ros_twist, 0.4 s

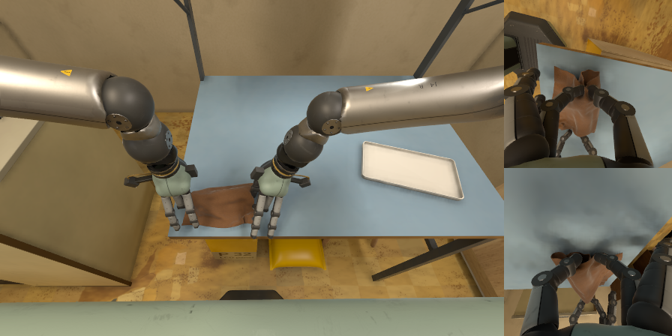R 409 -12 21, -6 40 -92, -99 -12 1, 18, tips 0 -18 145, 23 101 131, 0 17 146, -23 102 130. L 407 167 51, 8 -3 -100, 99 13 7, 0, tips 0 7 145, 23 -78 145, 0 -10 146, -23 -78 145. Base. Camera 127 -1 576, 57 -1 -82, -1 -100 0

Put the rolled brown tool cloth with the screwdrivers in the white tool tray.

right_twist: {linear: {x: -0.001, y: 0.015, z: 0.001}, angular: {x: -0.41, y: -0.08, z: -0.02}}
right_gripper: {position: 0.018}
right_thumb: {thumb_x: 0.000, thumb_y: 0.000, thumb_z: 0.000}
right_index: {index_x: 0.000, index_y: 0.000, index_z: 0.000}
right_middle: {middle_x: 0.000, middle_y: 0.000, middle_z: 0.000}
right_ring: {ring_x: 0.000, ring_y: 0.000, ring_z: 0.000}
left_twist: {linear: {x: 0.000, y: 0.000, z: 0.000}, angular: {x: 0.00, y: 0.00, z: 0.00}}
left_gripper: {position: 0.000}
left_thumb: {thumb_x: 0.000, thumb_y: 0.000, thumb_z: 0.000}
left_index: {index_x: 0.000, index_y: 0.000, index_z: 0.000}
left_middle: {middle_x: 0.000, middle_y: 0.000, middle_z: 0.000}
left_ring: {ring_x: 0.000, ring_y: 0.000, ring_z: 0.000}
cmd_vel: {linear: {x: 0.000, y: 0.000}, angular: {z: 0.000}}
